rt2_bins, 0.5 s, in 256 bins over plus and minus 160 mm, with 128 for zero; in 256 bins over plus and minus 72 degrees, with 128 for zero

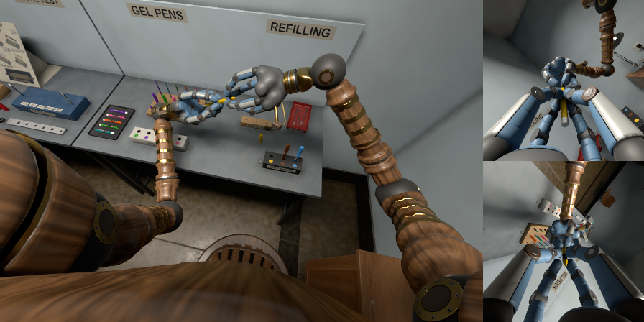R 560 147 322, 1 88 -48, 18 47 86, 18, tips 0 -19 179, 18 0 179, 0 19 179, -18 0 179. L 560 204 293, -6 -89 45, -99 -1 -15, 6, tips 0 12 179, 13 0 179, 0 -14 178, -13 0 179. Camera 100 15 772, 47 10 -88, 22 -98 0

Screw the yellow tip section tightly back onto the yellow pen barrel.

0 128 128 128 106 52 182 232 128 128 128 128 128 128 128 128 128 128 128 128 128 128 128 111 205 75 255 128 128 129 128 128 128 128 128 128 128 128 128
